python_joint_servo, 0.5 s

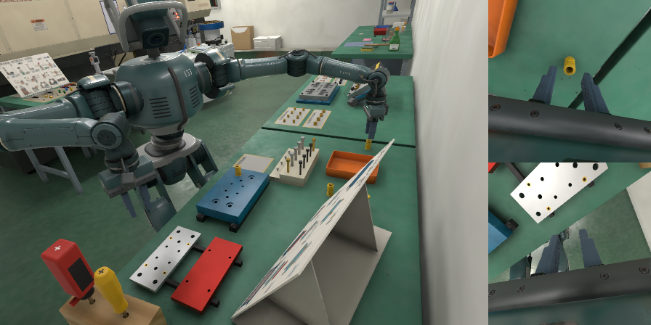R joints 117 66 -113 122 -80 86 -127, 376 -278 138, 0 0 -100, -1 -100 0, 29. L joints 94 56 -108 43 -77 81 -154, 526 564 69, 1 0 -100, -64 77 -1, 38. Torso joints 353. Base. Camera 963 -400 565, -67 53 -52, 65 75 -9
right.servo_j([2.038, 1.153, -1.980, 2.124, -1.403, 1.496, -2.208])
right.gripper.move(0.029)
left.servo_j([1.643, 0.972, -1.890, 0.751, -1.345, 1.418, -2.688])
left.gripper.move(0.038)
torso.move(0.353)
base.move(0.000, 0.000, 0.000)

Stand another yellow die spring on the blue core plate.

left.servo_j([1.560, 0.950, -1.879, 0.714, -1.326, 1.355, -2.705])
